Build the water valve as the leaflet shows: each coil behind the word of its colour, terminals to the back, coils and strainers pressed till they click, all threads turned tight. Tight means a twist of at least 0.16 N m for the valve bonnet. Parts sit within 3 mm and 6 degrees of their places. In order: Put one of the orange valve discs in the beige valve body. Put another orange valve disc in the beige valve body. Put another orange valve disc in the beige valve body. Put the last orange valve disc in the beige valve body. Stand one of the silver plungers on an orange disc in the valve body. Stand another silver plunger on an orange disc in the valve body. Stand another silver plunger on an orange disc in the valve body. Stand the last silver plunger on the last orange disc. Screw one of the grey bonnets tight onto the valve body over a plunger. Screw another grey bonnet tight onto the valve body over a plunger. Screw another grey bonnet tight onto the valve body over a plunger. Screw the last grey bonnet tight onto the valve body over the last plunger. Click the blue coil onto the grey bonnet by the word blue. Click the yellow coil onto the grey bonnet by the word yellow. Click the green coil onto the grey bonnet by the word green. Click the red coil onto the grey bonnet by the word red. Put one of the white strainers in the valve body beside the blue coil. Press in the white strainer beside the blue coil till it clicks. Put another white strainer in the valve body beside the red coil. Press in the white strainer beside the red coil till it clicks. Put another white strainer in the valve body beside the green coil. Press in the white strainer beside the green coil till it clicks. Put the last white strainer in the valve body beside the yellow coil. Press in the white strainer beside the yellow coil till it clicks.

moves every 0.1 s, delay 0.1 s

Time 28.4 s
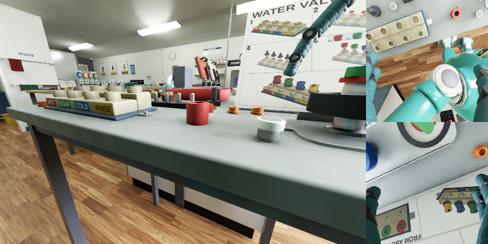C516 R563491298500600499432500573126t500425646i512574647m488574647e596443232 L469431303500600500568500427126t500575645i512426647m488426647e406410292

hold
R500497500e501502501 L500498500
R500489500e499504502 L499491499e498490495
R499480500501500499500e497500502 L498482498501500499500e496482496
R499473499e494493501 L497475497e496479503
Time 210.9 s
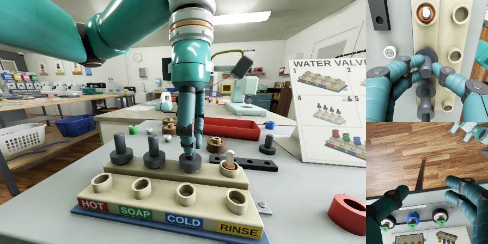C516 R594485216500600500404500527050t500466646i512533647m488533647e596445143 L502522298500600500469500405006t500513645i512489646m488491646e439476338

L500500503501555499500
L500500503500555499500
L500500503500555500500
L500500502501554499500e499499500
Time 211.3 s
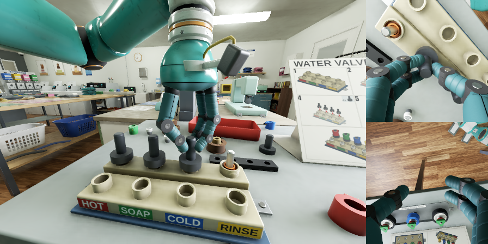C516 R594485216500600500404500527050t500466646i512533647m488533647e596445143 L502522298500600500414500450006t500513645i512489646m488491646e439477338

L500500502501550499500
L500500502501544500500
L501500502500531500500
L501500501500514500500
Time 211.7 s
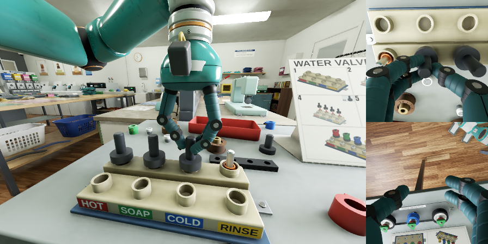C516 R594485216500600500404500527050t500466646i512533647m488533647e596445143 L502522299500600500405500531006t500512645i512488646m488490646e439478338

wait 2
Lt500493497i500505498m500503499
Lt500499500i500501500m500501500
Lt500502500i500499500m500499500
Lt500503500i500498500m500497500
Lt500503500i500496500m500496500
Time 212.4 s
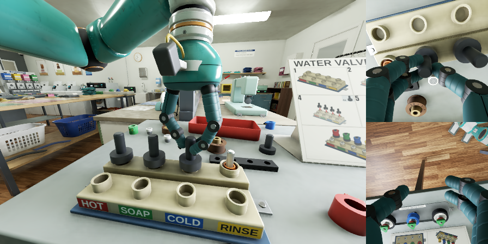C516 R594485216500600500404500527050t500466646i512533647m488533647e596445143 L502522299500600500409500542009t500514645i512487647m488489646e439478337

Lt500508500i500492500m500490500
Lt500516500i500482499m500482500
Lt500514500i500486500
hold
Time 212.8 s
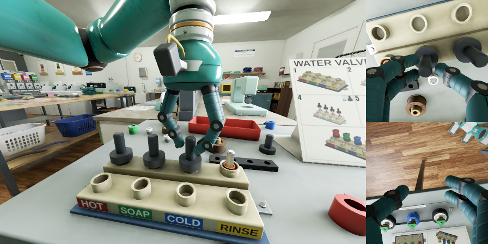C516 R594485216500600500404500527050t500466646i512533647m488533647e596445143 L502522299500600500409500542026t500523645i512479646m488480646e439478337

Lm500496500
Li500499500
hold
L500500500500496500500
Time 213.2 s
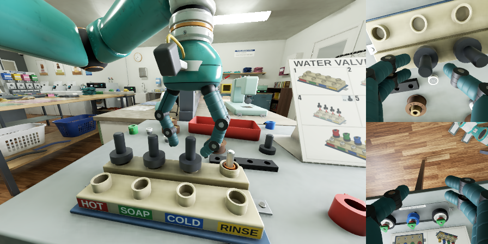C516 R594485216500600500404500527050t500466646i512533647m488533647e596445143 L502522299500600500409500542045t500532645i512469647m488470646e439478337

L500500500500489500500
L500500500500478500500
L500500500500464500500
L500500500500454500500
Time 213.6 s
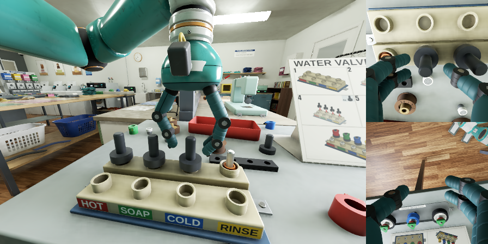C516 R594485216500600500404500527050t500466646i512533647m488533647e596445143 L502522299500600500402500518045t500532645i512469646m488470646e439478337

L500500500499449500500
L500500500499447500500
L500500500500447501500
L500499499500447501500e501494500
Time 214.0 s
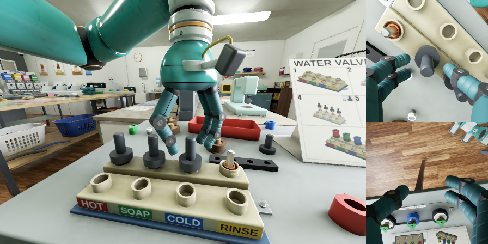C516 R594485216500600500404500527050t500466646i512533647m488533647e596445143 L502522299500600500416500445045t500532645i512469646m488470646e439477337

L501499499500447501500
L500500500500448500500
L500501500499448500500
L500500500499447500500
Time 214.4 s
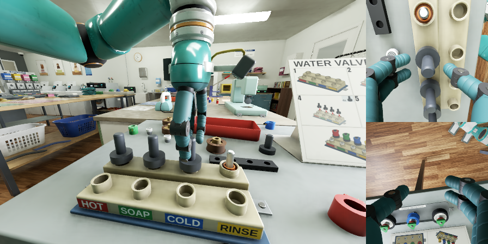C516 R594485216500600500404500527050t500466646i512533647m488533647e596445143 L502522299500600500479500402045t500532645i512469646m488470646e439476337

L501500500500447501500
L501500500500453501500
L500500500500464500500
L500505500500477500500
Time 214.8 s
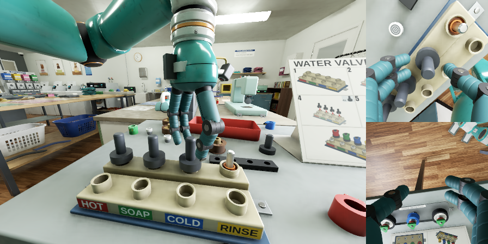C516 R594485216500600500404500527050t500466646i512533647m488533647e596445143 L503522299500600500544500410045t500532645i512469646m488470646e439475337

L500515500500489500500
L500519500t500498500i500501500m500501500
L500515500t500494499i500505500m500504500
L500509500t500498500i500502500m500502500
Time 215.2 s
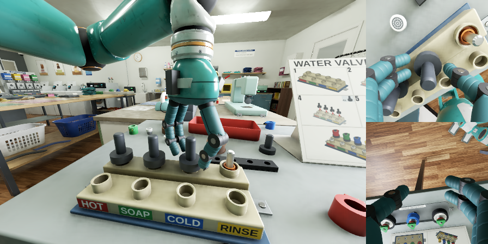C516 R594485216500600500404500527050t500466646i512533647m488533647e596445143 L503527299500600500562500422044t500531645i512469646m488470646e439478337

Lt500493498i500506499m500506499
L499501500t500501500i500499500m500499500
Li500503500m500503500
Li500504501m500504501
Lm500504500
